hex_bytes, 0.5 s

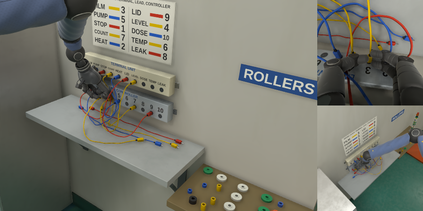R -241 602 1323, 31 89 34, -83 8 55, 4, tips 0 -15 160, 15 9 160, -15 13 162. Base. Camera 697, 2 43 90, 100 -5 0

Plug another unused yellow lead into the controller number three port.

7817F381880280E7FEFFF8008008008008008008008008007FA7FF7FD
